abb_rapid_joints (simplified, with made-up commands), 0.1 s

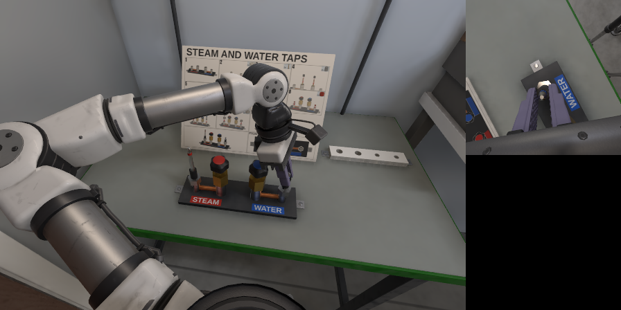R joints -67 103 77 126 58 78 46, 592 -61 105, -9 -33 -94, -96 27 0, 17. Torso joints 571. Base. Head 8 46. Camera 250 12 514, 69 10 -72, 15 -99 0
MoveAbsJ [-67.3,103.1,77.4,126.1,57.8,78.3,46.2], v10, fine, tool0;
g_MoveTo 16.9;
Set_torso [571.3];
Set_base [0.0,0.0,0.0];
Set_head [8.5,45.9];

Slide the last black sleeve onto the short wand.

MoveAbsJ [-67.3,102.7,78.4,126.5,58.8,77.6,46.2], v80, fine, tool0;
g_MoveTo 27.9;
Set_base [0.0,0.1,0.0];
